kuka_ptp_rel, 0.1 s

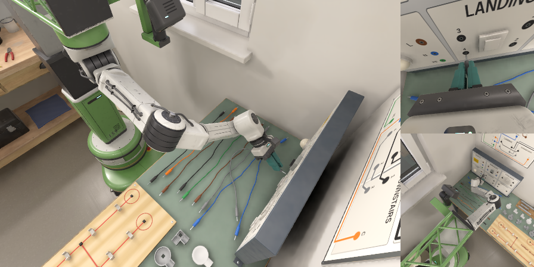R joints 12 90 -126 93 29 -63 -65, 982 239 955, 77 0 -64, -1 -100 0, 10. Torso joints 470. Base. Camera 994 -226 1691, -39 43 -81, 76 65 -2

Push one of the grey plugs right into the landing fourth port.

PTP_REL {A1 -0.24, A2 -0.18, A3 0.04, A4 -1.13, A5 0.24, A6 0.71, A7 -0.50}
GRIP(0.0)
